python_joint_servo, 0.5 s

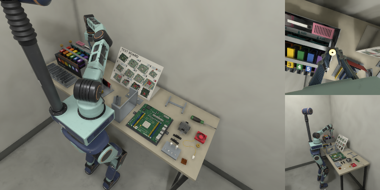R joints -26 76 64 43 -61 83 33, 512 485 191, 0 0 -100, 53 -85 0, 25. Torso joints 405. Base. Camera -312 -476 1009, 61 31 -73, 56 -83 11
arm.servo_j([-0.455, 1.320, 1.112, 0.759, -1.068, 1.455, 0.572])
arm.gripper.move(0.025)
torso.move(0.405)
base.move(0.000, 0.000, 0.000)

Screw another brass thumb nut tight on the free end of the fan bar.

arm.servo_j([-0.475, 1.290, 1.010, 0.752, -0.964, 1.424, 1.682])
arm.gripper.move(0.016)
